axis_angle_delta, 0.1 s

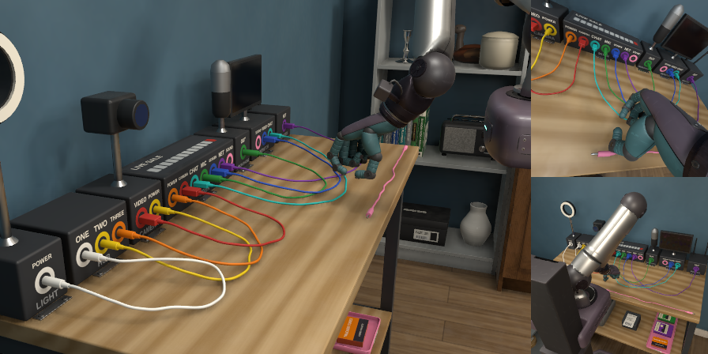R 379 28 864, 8 19 -98, 92 -38 0, 9, tips 18 29 106, 18 63 107, 6 43 74, -10 40 66, -22 39 60. Base. Camera 184 998 1196, 33 -89 -32, -94 -35 0

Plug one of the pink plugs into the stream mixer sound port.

position: -3.5 -0.8 -1.7; rotation: -0.05 0.02 1.00 14.0; gripper: 0.9; thumb: 0.0 0.0 0.0; index: 0.0 0.1 0.0; middle: 0.0 0.0 0.1; ring: 0.0 0.0 -0.1; little: 0.1 0.0 0.0
base: 0.0 0.0 0.0
